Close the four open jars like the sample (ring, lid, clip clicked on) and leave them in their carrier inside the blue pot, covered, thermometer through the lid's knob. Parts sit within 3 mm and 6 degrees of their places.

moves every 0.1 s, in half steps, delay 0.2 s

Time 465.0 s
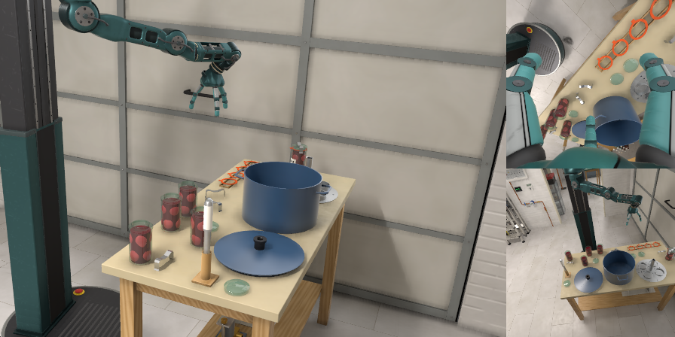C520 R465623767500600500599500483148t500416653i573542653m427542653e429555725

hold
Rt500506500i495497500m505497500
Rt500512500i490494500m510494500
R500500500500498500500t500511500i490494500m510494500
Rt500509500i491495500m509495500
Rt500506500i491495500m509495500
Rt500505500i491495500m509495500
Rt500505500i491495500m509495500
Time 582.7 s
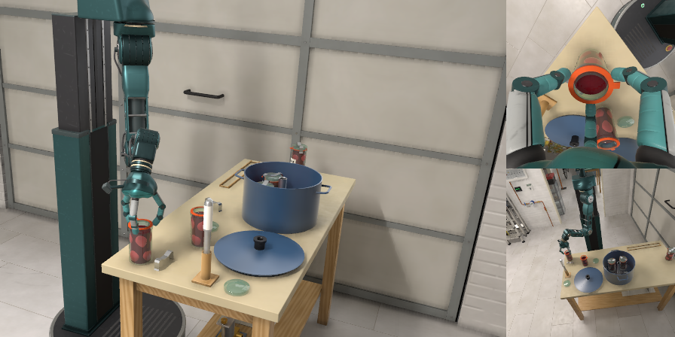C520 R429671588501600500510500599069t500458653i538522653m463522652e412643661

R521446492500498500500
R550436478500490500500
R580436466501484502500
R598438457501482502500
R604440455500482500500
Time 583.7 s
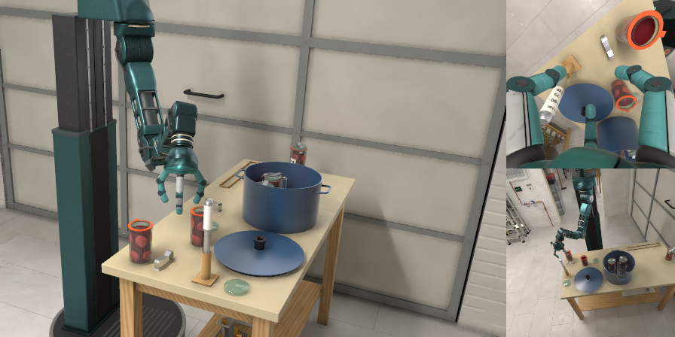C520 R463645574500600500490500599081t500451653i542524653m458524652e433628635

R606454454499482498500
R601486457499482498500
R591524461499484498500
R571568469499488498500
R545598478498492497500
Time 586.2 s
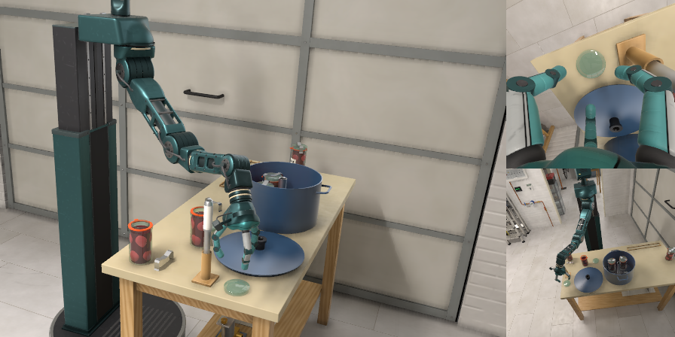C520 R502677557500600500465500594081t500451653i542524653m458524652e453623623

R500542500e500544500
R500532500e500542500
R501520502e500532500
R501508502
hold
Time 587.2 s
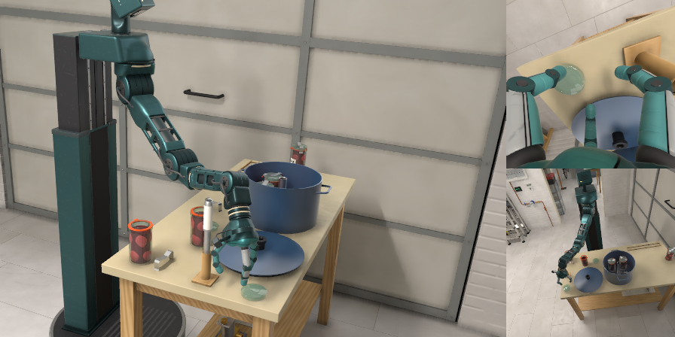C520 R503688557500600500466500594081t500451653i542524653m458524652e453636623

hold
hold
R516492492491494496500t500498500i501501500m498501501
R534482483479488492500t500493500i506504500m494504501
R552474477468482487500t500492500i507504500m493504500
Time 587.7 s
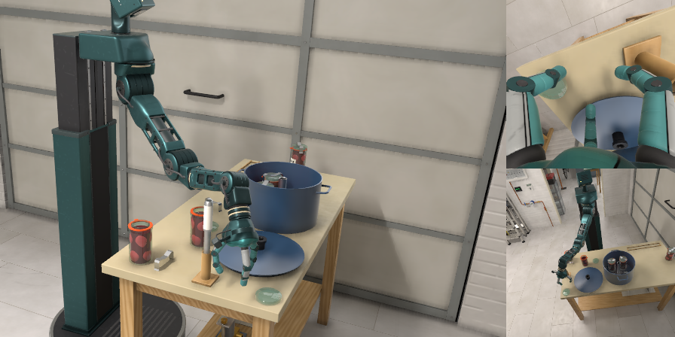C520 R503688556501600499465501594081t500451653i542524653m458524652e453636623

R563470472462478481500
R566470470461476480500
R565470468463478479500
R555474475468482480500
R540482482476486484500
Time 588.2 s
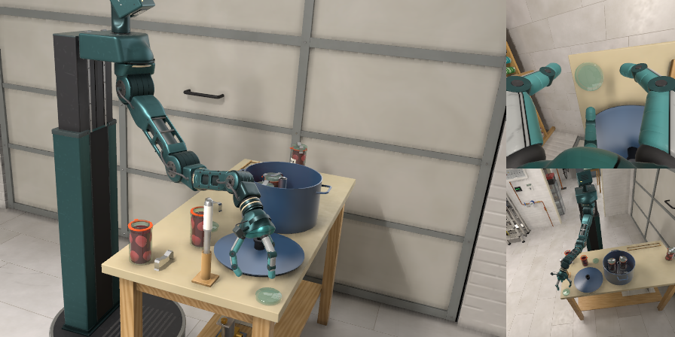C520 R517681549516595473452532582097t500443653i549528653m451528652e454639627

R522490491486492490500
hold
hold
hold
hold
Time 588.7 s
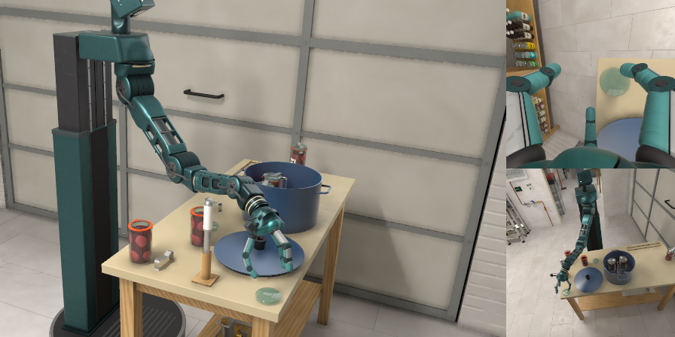C520 R527676545530586458449551569097t500443653i549528653m451529652e455640628

hold
R499502498
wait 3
R501504502
R501518502e500518500
R500534500e500536500
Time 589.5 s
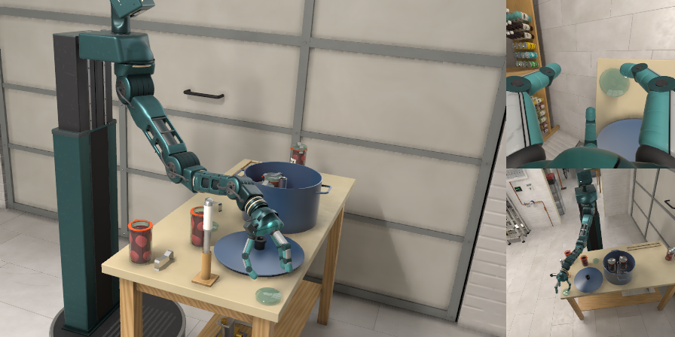C520 R527676544530586459449551569097t500443653i549528653m451529652e454640628

R500542500e500544500
R502536499e500538500
R500524500e500526500
hold
hold
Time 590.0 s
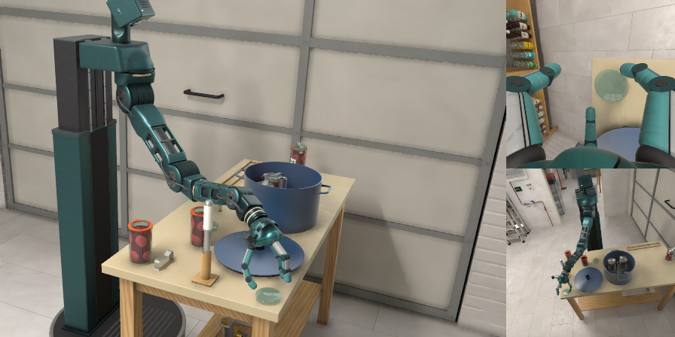C520 R527685544530586459449551569097t500443653i549528653m451529652e455649628

hold
hold
hold
R502524499
R503544498
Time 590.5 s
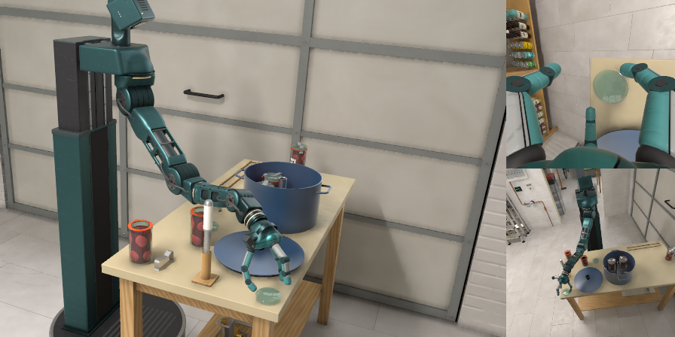C520 R527686544530586459449551569097t500443653i549528653m451529652e454650628

R503542498
R502532499
R500516500
R501504502
hold
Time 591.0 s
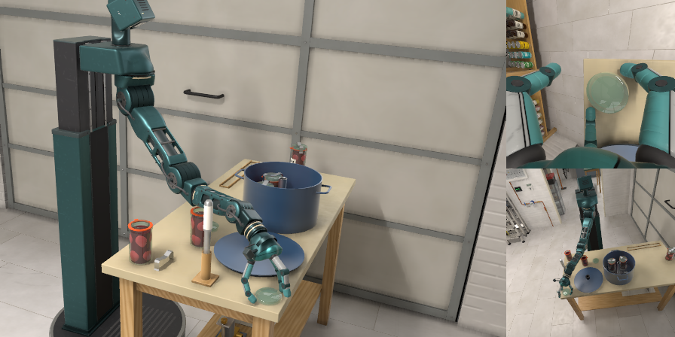C520 R527694544530586458449551569097t500443653i549528653m451528652e455649627

hold
Ri496497500m504498500
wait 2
Ri500499500m501499500
Ri502500500m499500500
Ri502500500m498500500
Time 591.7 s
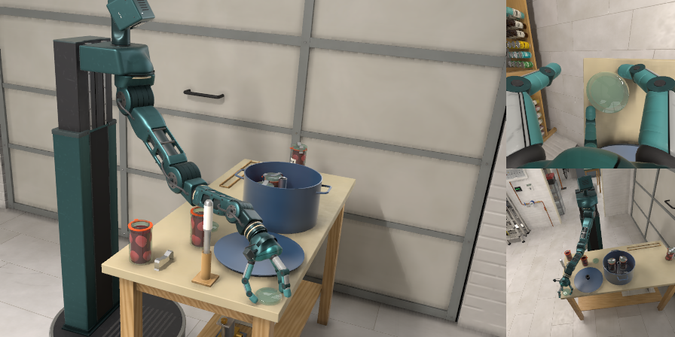C520 R527695544530586459449551569093t500443653i546527652m454527652e455649627

Ri503500500m498500500
hold
hold
R499500498i501500500m501500500
R499498498i499499500m501499500
Ri498499500m502499500
Rm502499500
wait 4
R500500500i495497500m504497500
Ri498499501m502499501
Ri498499501m502499501
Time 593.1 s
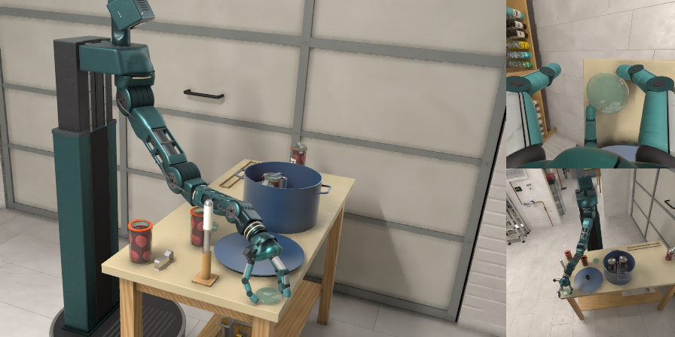C520 R527695544530586459449551569090t500443653i544526652m455526652e455649627

Ri498499501m502499501
Ri498499501m502499501
Ri498499501
Ri497498501m503498501
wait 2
R489502502504504502500
R479502504508510505500
R467504507511514507500
R460504509514516510500
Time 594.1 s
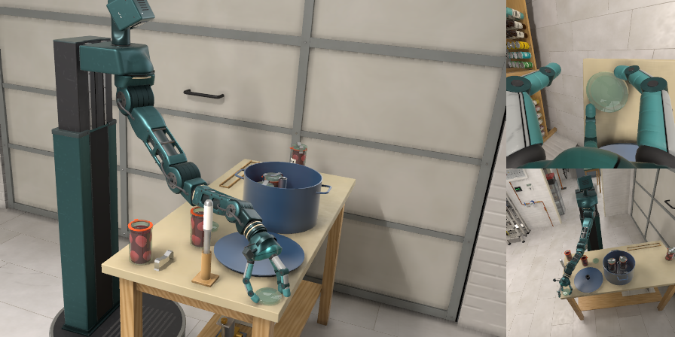C520 R527694544529586459450550570087t500443653i541524655m457525654e455649627

R455504507516516511500
R455504507518518510500
R455506507517518508500
R458504508515516509500
R464504506514514508500
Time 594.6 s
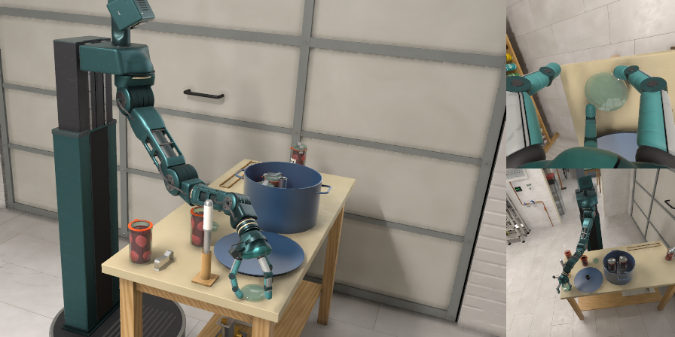C520 R515695546517593468458536583087t500443653i541524655m457525654e453651628

R473504505510512505500
R485502502507506503500
hold
hold
hold
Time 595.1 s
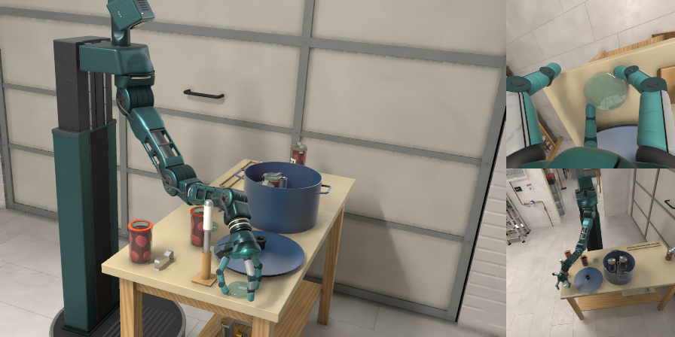C520 R507696548509597477466525591087t500443653i541524655m457525654e452651626

Ri499499500m502499500
R500500500i499500500m500500501
Rt500499500i501500500m499501500
R500500500t500498500i502501500m498501500
R497500507508500505500
R497500514516500506500t500501500
R495502518521500508500t500503500
R493506519524500508500
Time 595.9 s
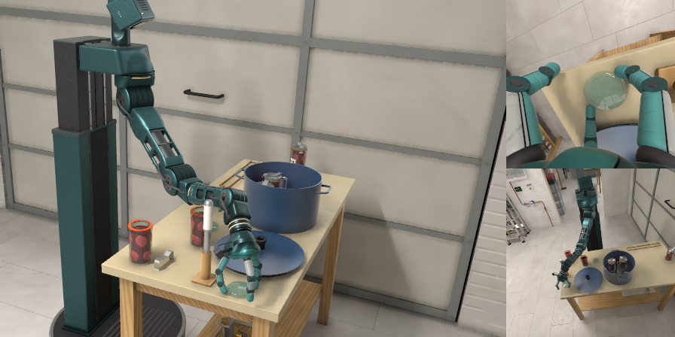C520 R506696549507598480466521592090t500441653i543525655m455526655e452650626

R495510515521500508500t500502500i503502499m498501499
R496512512516500506500i506503499
Ri506503499m498501499
R498506504503500501500i506503499m498501499
Rm498501499
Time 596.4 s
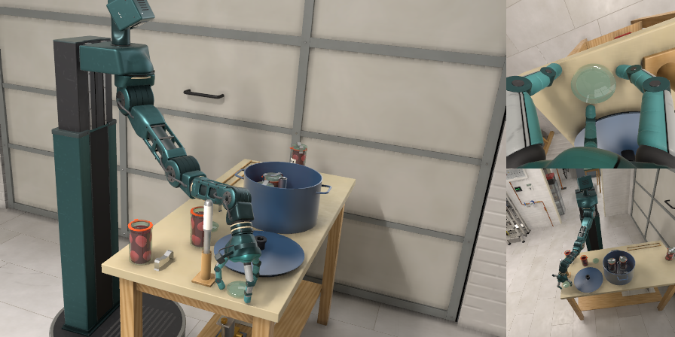C520 R505698554500600499465501594090t500444653i544526654m454527654e455641621

Ri504502499m498501499
Rt500502500i499500499m501499499
R500502500t500508500i493496500m507496500
R500500500500498500500t500512500i490494500m511494500
Rt500512499i489494500m511494500
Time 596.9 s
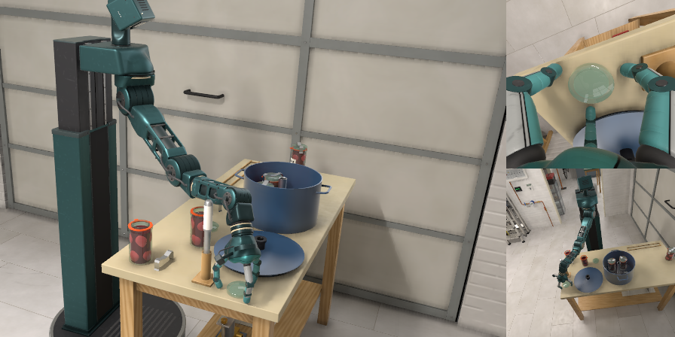C520 R505698554500600500465500594094t500445653i549528652m453527652e456640621

Rt500512500i490494500m510494500
Rt500511500i490494500m510494500
Rt500501500i499500500m501499500
Rt500503499i495497499m506497499
Rt500507497i491495497m510494497
Rt500509497i488493497m512493497
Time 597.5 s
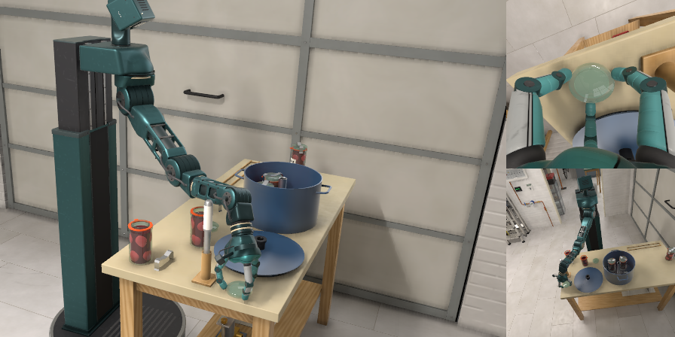C520 R505698554500600500464500593068t500459653i538522653m463521653e455640621

hold
Rt500508498
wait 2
R500498500
R500490500e500494500
R500480500e500482500
R500472500e500470500
R500464500e500464500
R500456500e500462500
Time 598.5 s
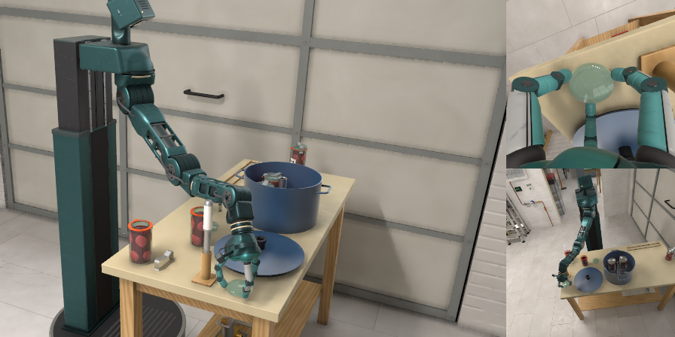C520 R505696554500600500464500593067t500460652i537521652m464521652e455639621

R500450500e500462500
R500454500e500462500
R500462500e500464500
R500466500e500464500
R500464500e500464500
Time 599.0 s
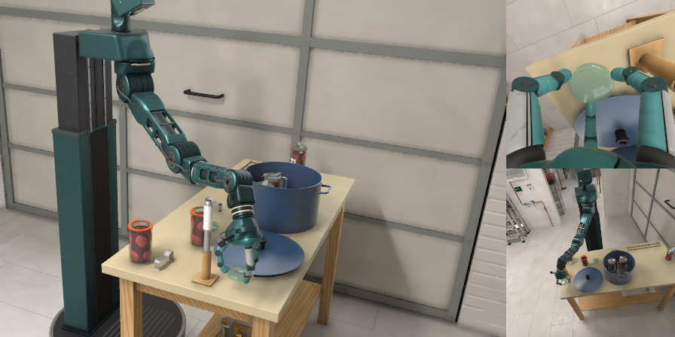C520 R505684554500600500464500593067t500460652i537521652m464521652e455628621

R500462500e500464500
R500462500e500464500
R500464500e500464500
R500466500e499466503
R500466500e499466503
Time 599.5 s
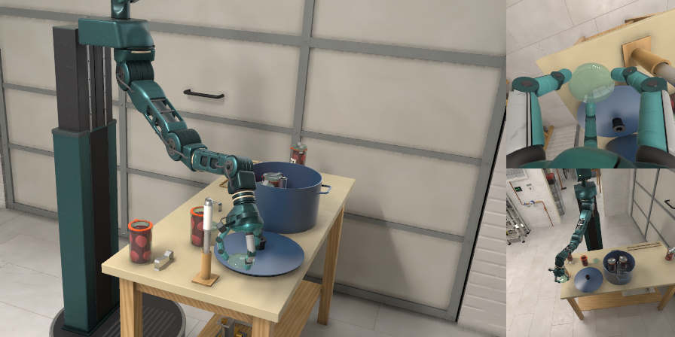C520 R505674554500600500464500593067t500460652i537521652m464521652e455618620

R500464500e499466503
R500466500e500466500
R500466500e500466500
R500468500e499466503
R500466500e499466503
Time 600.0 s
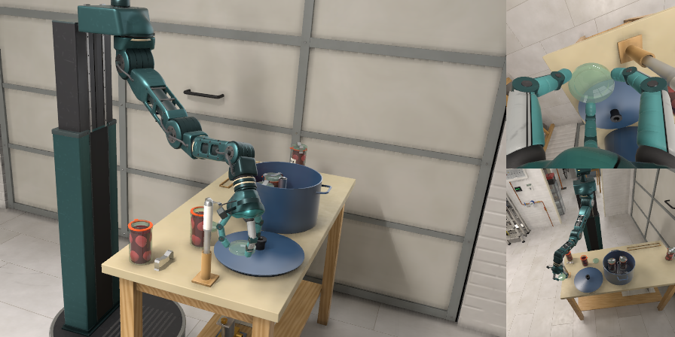C520 R505666554500600500464500593067t500460652i537521652m464521652e455609620

R499464503e499466503
R499460503e499464503
R500462500e500460500
R500464500e500460500
R500460500e500462500
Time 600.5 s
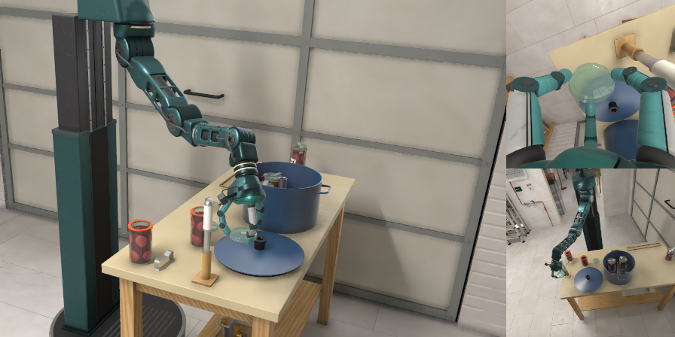C520 R505655554500600500464500593067t500460652i537521652m464521652e455599621

R500460500e500464500
R500464500e500464500
R500464500e500464500
R500464500e500464500
R500464500e500464500
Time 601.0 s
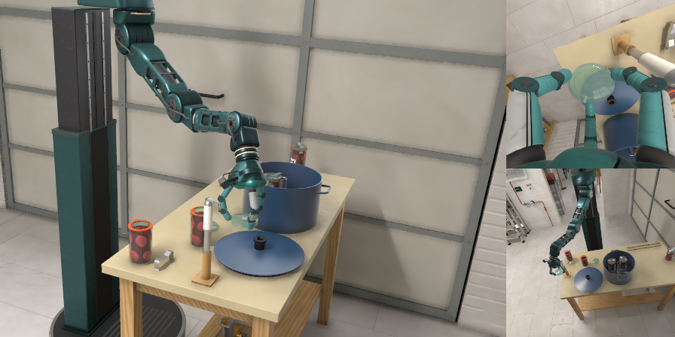C520 R505645554500600500464500593067t500460652i537521652m464521652e455589621

R500470500e498464501
R500478500e498464501
R500486500e497476502
hold
hold
